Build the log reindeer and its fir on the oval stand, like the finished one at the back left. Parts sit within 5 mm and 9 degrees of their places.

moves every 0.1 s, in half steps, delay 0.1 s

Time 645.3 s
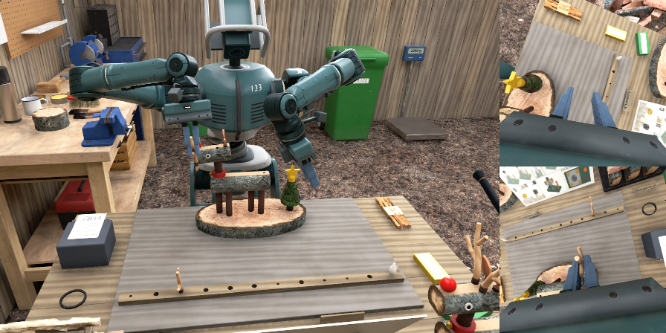C527 R470603469513591461401509487007e392570508 L546624460542591499507495400035e571563518

R545452574e527456507 L574550459502570500500
R535466559 L574552459502570500500
R525480541 L576552459502570500500
R514490520500500498500 L576554457502568498500
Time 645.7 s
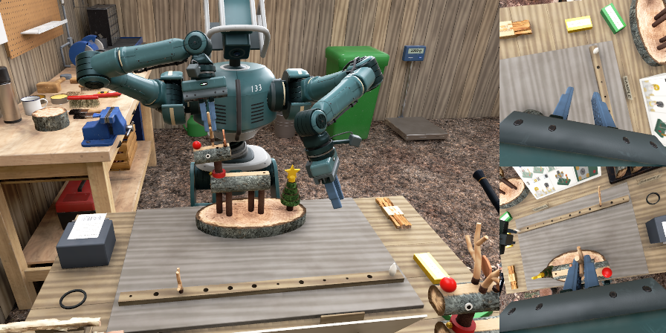C527 R478595482514591461401510487007e397562509 L563636452536591480456497410035e586570522

L574554457502566498500
R500500500 L574556459502562498500e548540520
L573556461500558498500e540540517
L571556463500552498500e532542514
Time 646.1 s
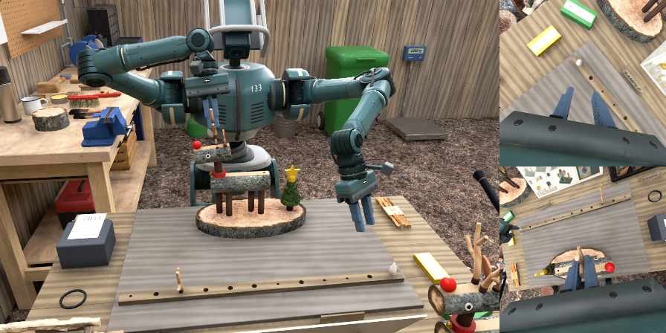C527 R478594483515591461401511487007e397562509 L579648443524591467421499439035e597578527

L565552466500544498500
L550542472500532498500
L532528482500520500500
L515514490498510500500
